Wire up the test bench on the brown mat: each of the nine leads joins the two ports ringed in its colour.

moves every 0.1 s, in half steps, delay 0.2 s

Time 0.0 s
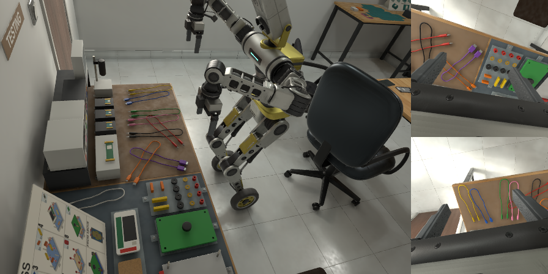C543 R512649564500600500536500407110e522606635 L529666447500600500536500407110e600624440

hold
B501500502
B502500507
B504500515
B506500523
L501500498 B508500530
B509500537
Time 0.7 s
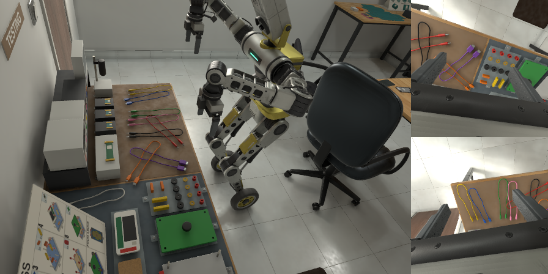C543 R511649562500600500538500407110e519606633 L531665445500600500538500407110e602624439

R501500498 B511501544
L503500499 B513501550
B515501556
B516501562
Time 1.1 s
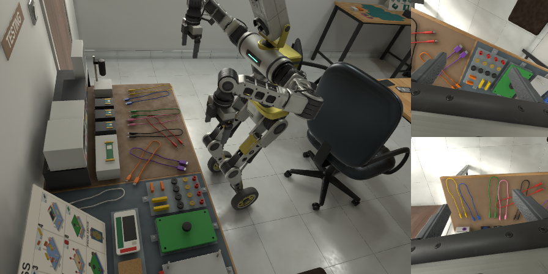C543 R508649550500600500547500412110e509606621 L541665435500600500547500412110e612624437

B518501567
B519501571
R500500497 B520501575
B520501579
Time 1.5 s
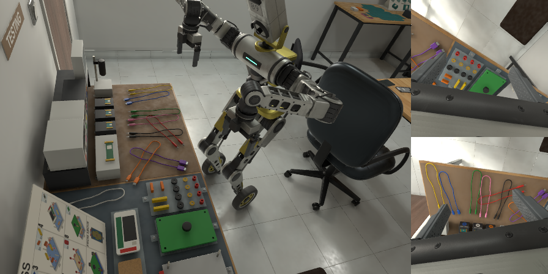C543 R507649525500600500564500424110e491606591 L562665420500600500564500423110e634624437

B521502582
L501500499 B522502584
B522502585
B522502585
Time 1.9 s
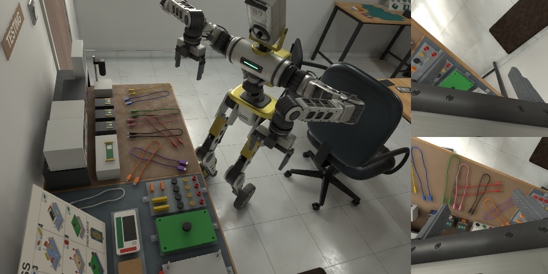C543 R511649497500600500581500441110e480606557 L590665408500600500580500441110e656624441

L501500502 B522502585
B522501585
B522501584
B522502582
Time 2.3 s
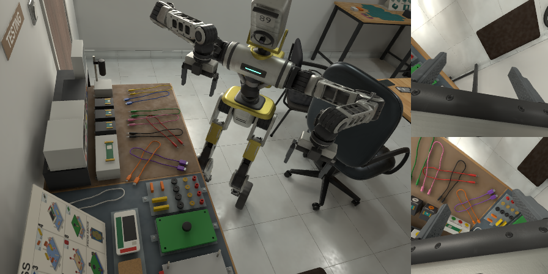C543 R523649469500600500593500463110e478606520 L622666403500600500593500463110e677624452

B521502579
B520501575
B518501571
B517501567
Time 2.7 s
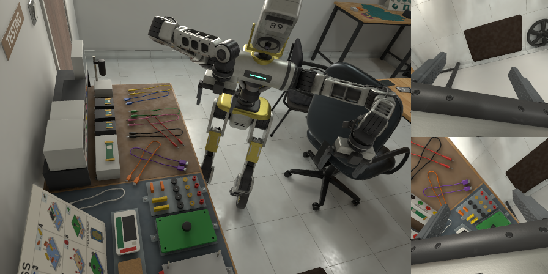C543 R538649449500600500599500483110e483606493 L649666405500600500599500483110e691624462

L500500500 B516501562
B515501557
R498500500 B513501551
L498500500 B512500544
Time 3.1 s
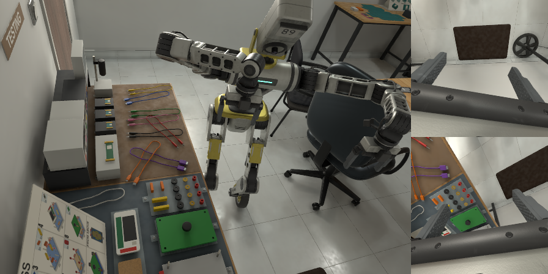C543 R556649433500600500600500504110e493606465 L673666412500600500600500503110e703624476

B510500537
B508500530
R498500502 B506500523
L500500500 B504500515
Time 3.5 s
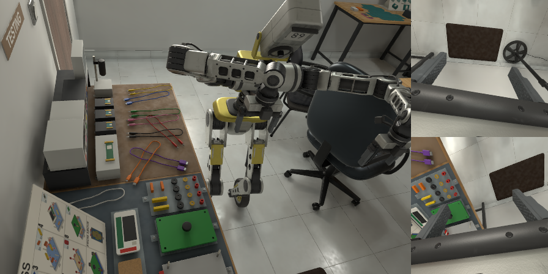C543 R571649424500600500598500518110e504606445 L690666420500600500598500518110e710624489

L498500498 B502500508
B501500500
B501500493
B503500485
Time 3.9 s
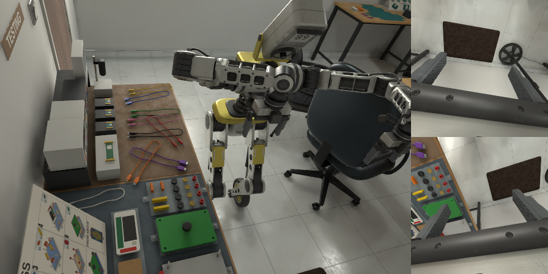C543 R575649422500600500598500522110e506606442 L694666422500600500598500522110e711624491

B505500478
L498500498 B507500471
R498500500 B508500464
B510500457
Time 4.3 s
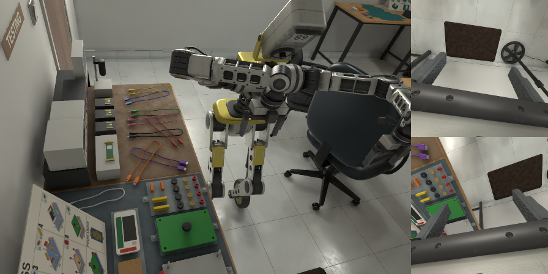C543 R571649421500600500598500518110e504606444 L690666417500600500598500518110e710624485

R498500500 L498500500 B511499451
B513499445
B514499440
B515500435
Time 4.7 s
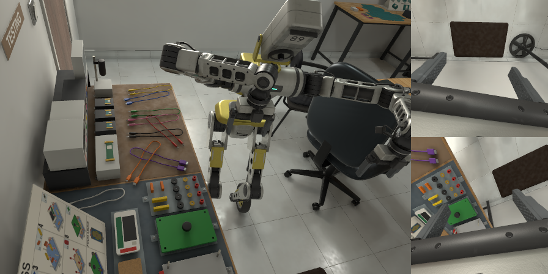C543 R558649420500600500600500504110e493606454 L675666399500600500600500504110e703624460

L500500498 B516499430
B517499426
R498500500 B517499422
L498500500 B518499419
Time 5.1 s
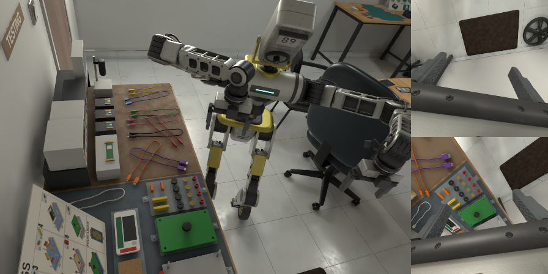C543 R542649422500600500599500487110e484606464 L653666381500600500599500487110e693624439

B519498417
B519498416
R498502501 B519498415
B519499414
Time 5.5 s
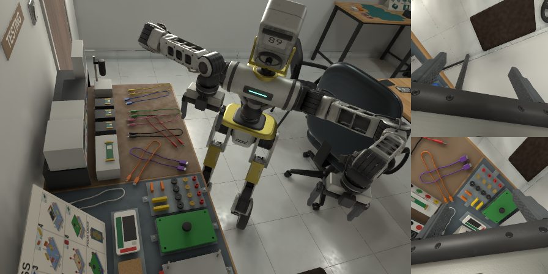C543 R520649428500600500593500464110e475606483 L619666362500600500593500464110e671624409

B520499414
B520499415
B519498417
B518498419
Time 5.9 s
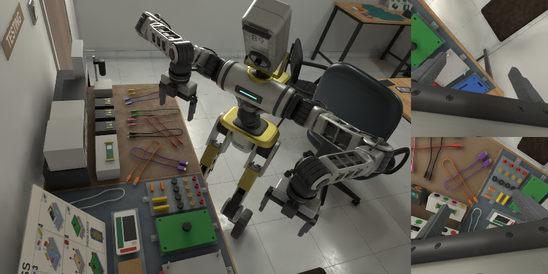C543 R497649442500600500579500439110e469606510 L573666350500600500579500439110e633624379

B517498421
B517499424
B516499429
B515499434
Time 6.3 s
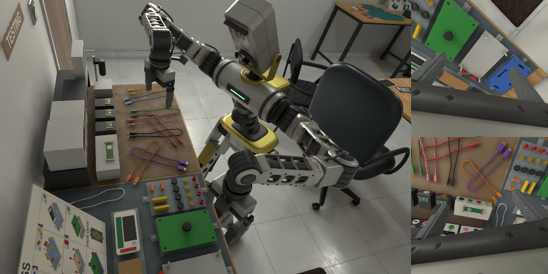C543 R483649457500600500565500424110e469606527 L538666351500600500564500424110e607624368

B514499438
L502498501 B513500443
R501500498 B512500450
B510500456
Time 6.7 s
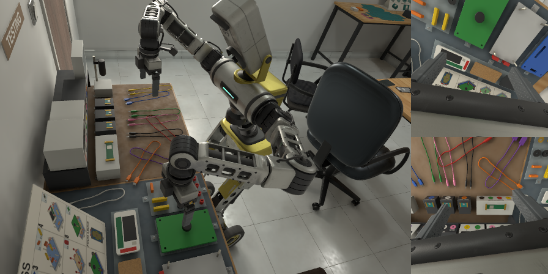C543 R473649473500600500548500412110e474606544 L506666358500600500548500412110e577624361

L501500498 B508499462
B507500469
L503500499 B505500477
R499500497 B504500484
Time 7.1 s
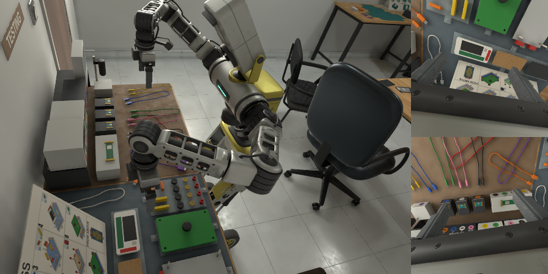C543 R468649484500600500536500407110e478606555 L485666367500600500535500406110e556624359

L503500499 B502500491
hold
R501500498
hold
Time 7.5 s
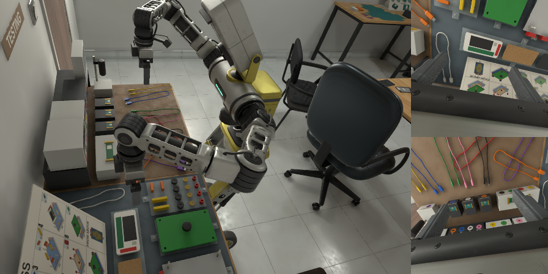C543 R466649489500600500531500405110e480606559 L478666371500600500530500405110e548624360

hold
hold
E493506
E472525
E445549
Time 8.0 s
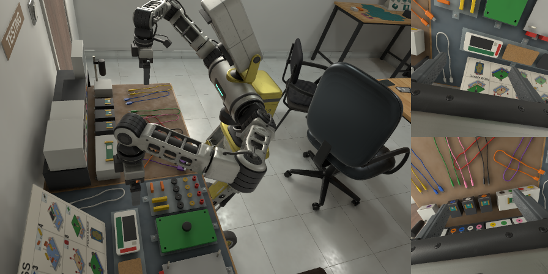C543 R467649489500600500531500405110e480606559 L478666370500600500530500405110e548624360

E427565
E430562
E452542
hold
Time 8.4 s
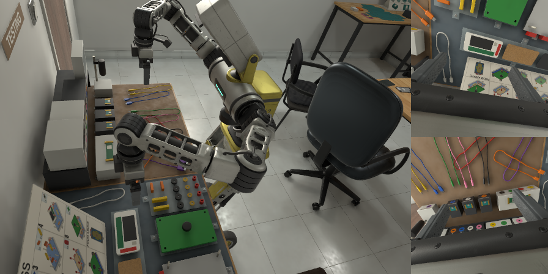C543 R467649489500600500531500405110e480606559 L478666370500600500530500405110e548624360

hold
hold
hold
hold
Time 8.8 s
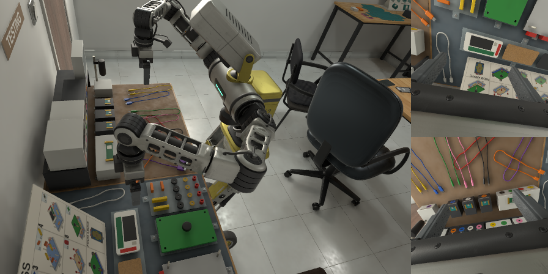C543 R467649489500600500531500405110e480606559 L478666370500600500530500405110e548624360

hold
R502510504500506500460 L510506506500498502460
R506524508500516500460 L522512511498494506460
R511544514500528500460 L541522520496488510460
R515560517500540500460 L557532530495484514460
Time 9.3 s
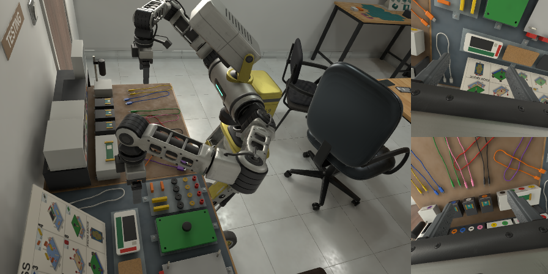C543 R467650489500600500528500404077e480606559 L479666371499600500532500405083e549625359

R517572523500548500463 L570540537493482518467
R519578525500550500500e505518528 L576544541491480518500
R519578525500552500500e505516526 L576542541491480518500
R519578523500552500500e503520524 L568538537493482516500
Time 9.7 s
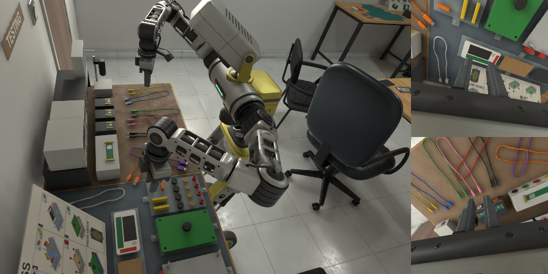C543 R470664493500600500498500400016e480610564 L492673378488599494543500410026e562630355

R519578523500552500500e499524518 L549528528494486510500
R519580523500552500500e499524518 L531518517496492506500
R517580525500552500500e499524518 L514508507
R519578525500552500500e497528516
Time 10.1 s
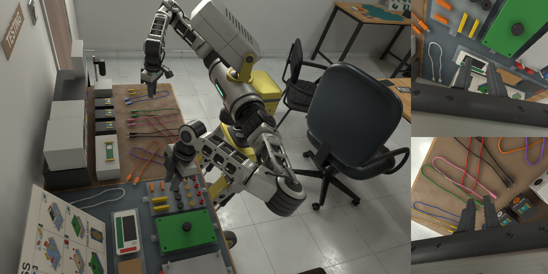C543 R474683499500600500456500410016e481616570 L505681385478597486554500416026e577636353

R519578523500552500500e495528514
R519578523500552500500
R517574523500550500500e493548516
R515568521500546500500e495550520
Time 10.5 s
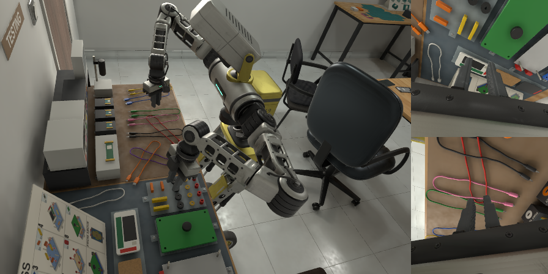C543 R478698503500600500429500429016e480620572 L505681385478597486554500416026e577637353

R513550516500534500500e497540514
R508530510500522500500e498526508
R502514504
R500506502
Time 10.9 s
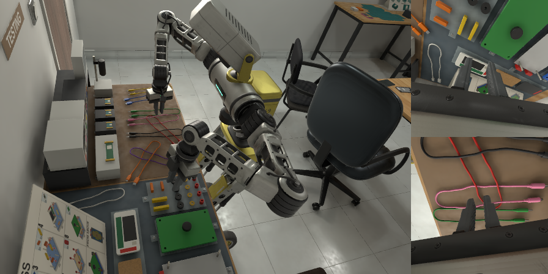C543 R481710507500600500412500453016e479629575 L505681385478597486554500416026e577637353

hold
hold
R498512506500498500500
R496526510500496500500e502524508
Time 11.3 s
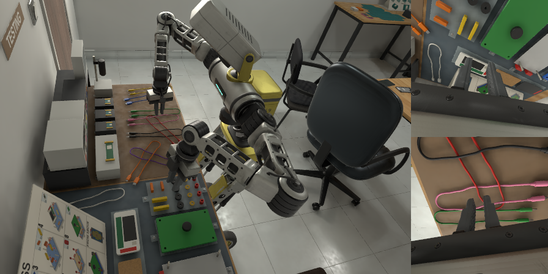C543 R481712508500600500411500455016e479631575 L505681385478597486554500416026e577636353

R496538512500494500500e503538514
R496544512500492500500
R496542508
R498532502
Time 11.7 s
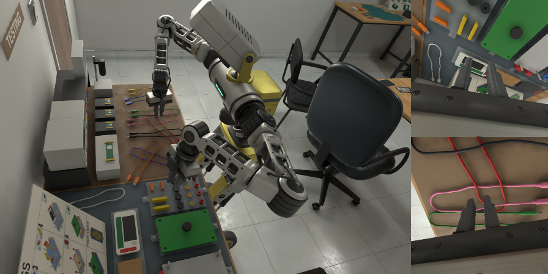C543 R480719510500600500413500451016e479637577 L505681385478597486554500416026e577637353

R500518500
hold
hold
hold
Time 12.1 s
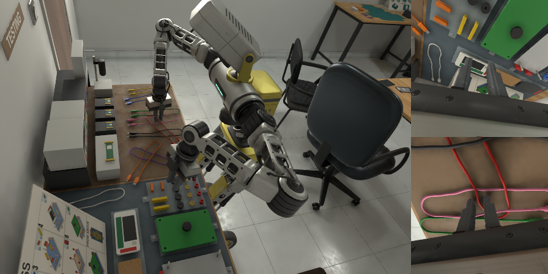C543 R480723510500600500413500451016e478639576 L505681385478597486554500416026e577637353

R500500500500500500484
hold
hold
hold
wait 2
